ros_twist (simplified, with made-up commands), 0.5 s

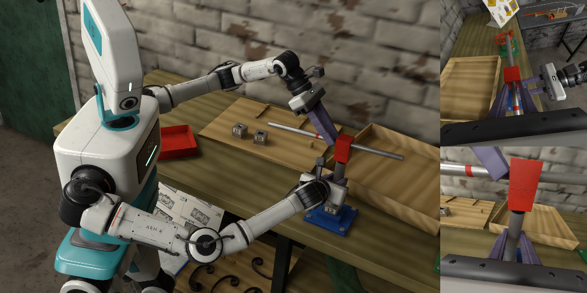R 687 154 153, 39 84 -38, 91 -42 0, 31. L 650 172 289, 62 -25 -74, -39 -92 -1, 28. Base. Camera 502 -999 1025, -13 82 -56, 99 17 2

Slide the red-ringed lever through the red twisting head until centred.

right_twist: {linear: {x: 0.000, y: 0.000, z: 0.000}, angular: {x: 0.00, y: 0.00, z: 0.00}}
right_gripper: {position: 0.000}
left_twist: {linear: {x: -0.033, y: 0.014, z: -0.008}, angular: {x: 0.00, y: 0.00, z: 0.00}}
left_gripper: {position: 0.028}
cmd_vel: {linear: {x: 0.000, y: 0.000}, angular: {z: 0.000}}
